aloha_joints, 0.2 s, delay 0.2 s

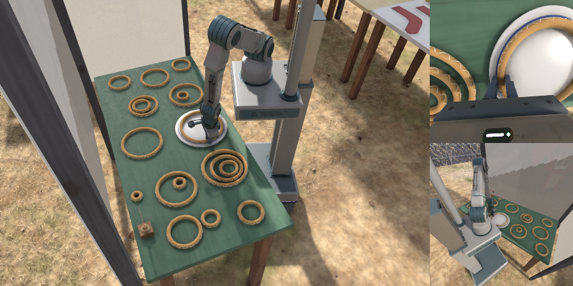R joints -58 49 -8 132 -11 3 43, 294 238 26, 6 -12 -99, 33 -93 14, 16. Torso joints 583. Base. Camera 293 1309 1207, -2 -66 -75, -100 3 0
[-1.012, 0.850, -0.146, 2.303, -0.186, 0.059, 0.756, 0.15, 0.583, 0.000, 0.000, 0.000]

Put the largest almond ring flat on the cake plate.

[-1.026, 0.857, -0.157, 2.304, -0.183, 0.048, 0.761, 0.25, 0.582, 0.000, 0.000, 0.000]
